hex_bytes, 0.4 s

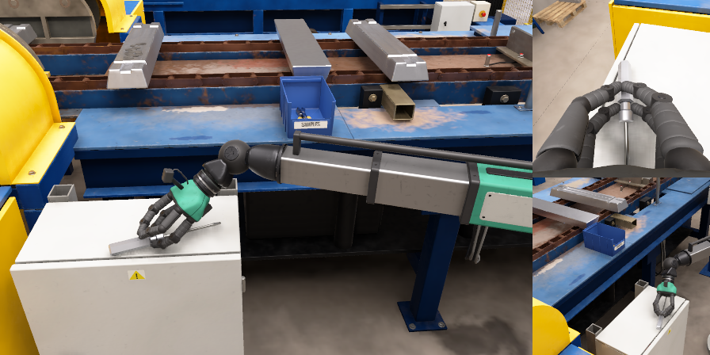R -242 637 811, -73 59 -34, -41 1 91, 0, tips 18 -5 147, 18 7 147, -18 21 146, -18 -8 146. Camera 1644, 0 52 86, 100 0 0

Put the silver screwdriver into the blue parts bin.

8CB806772800800800FF68007F37FD80080C7F6800800800800800800
